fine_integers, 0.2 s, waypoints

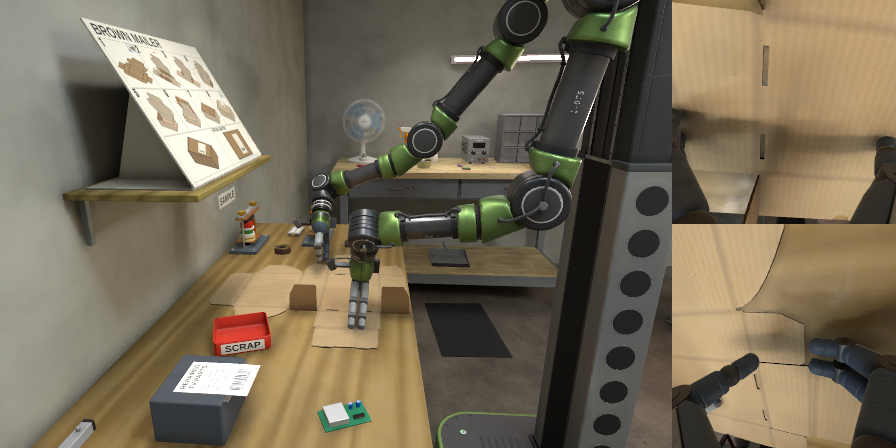R 607 -174 21, 0 24 -97, -1 -97 -24, 48, tips 0 -33 130, 12 32 131, -12 31 131. L 486 78 -2, 8 0 -100, -1 -100 0, 126, tips 0 102 127, 12 -102 129, -12 -103 128. Base. Camera 453 1033 498, 8 -96 -28, -100 -8 -1
60730,-17407,2097,-28999,85,-24,4789,0,-3321,12968,1152,3207,13087,-1151,3149,13064,48550,7793,-249,-31363,120,-1257,12610,0,10226,12719,1152,-10196,12874,-1152,-10329,12770,0,0,0

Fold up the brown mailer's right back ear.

60855,-17176,612,-29001,85,-1,4791,0,-3330,12911,1152,3216,13077,-1152,3158,13054,48322,8054,-1376,-31212,96,-1147,12610,0,9938,12831,1152,-10100,12921,-1151,-9800,13117,-12,-16,1
